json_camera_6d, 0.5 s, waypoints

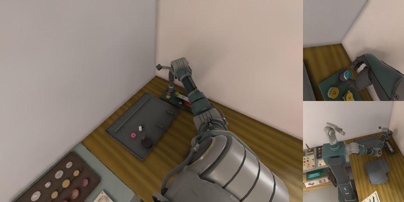R 131 -126 894, 0 66 75, 7 -75 66, 32, tips 15 23 125, 24 70 125, 6 70 125, -10 40 66, -21 39 59. Base. Head -46 48. Camera 683, 0 -67 -75
{"arm": {"position": [0.131, -0.126, 0.894], "rotation": [-0.998, -0.051, 0.046, 0.069, -0.749, 0.659], "gripper": 0.032, "thumb": [0.015, 0.023, 0.125], "index": [0.024, 0.070, 0.125], "middle": [0.006, 0.070, 0.125], "ring": [-0.010, 0.040, 0.066], "little": [-0.021, 0.039, 0.059]}, "base": [0.000, 0.000, 0.000], "head": [-0.797, 0.838]}

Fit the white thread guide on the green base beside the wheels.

{"arm": {"position": [0.079, -0.078, 0.822], "rotation": [-0.997, 0.054, -0.046, -0.071, -0.751, 0.656], "gripper": 0.020, "thumb": [0.016, 0.033, 0.123], "index": [0.023, 0.065, 0.125], "middle": [0.006, 0.065, 0.125], "ring": [-0.010, 0.040, 0.065], "little": [-0.021, 0.039, 0.059]}, "base": [0.000, 0.000, 0.000], "head": [-0.797, 0.838]}
